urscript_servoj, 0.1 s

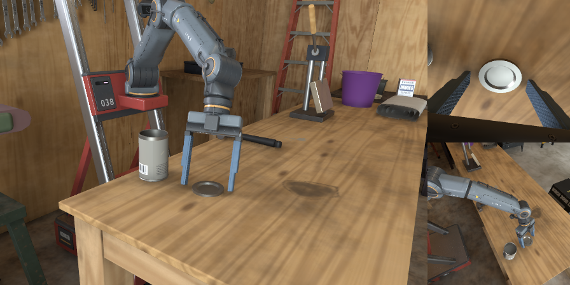R joints 30 51 66 -18 48 50, 769 -472 769, 13 -35 -93, 94 34 0, 103. Torso joints 458. Camera 1164 -1081 1101, -51 81 -30, 84 55 5
servoj([0.5307, 0.8827, 1.1501, -0.3223, 0.8370, 0.8806])
rq_move(50)
set_torso([0.458])

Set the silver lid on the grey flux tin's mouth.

servoj([0.5314, 0.8852, 1.1528, -0.3247, 0.8282, 0.8827])
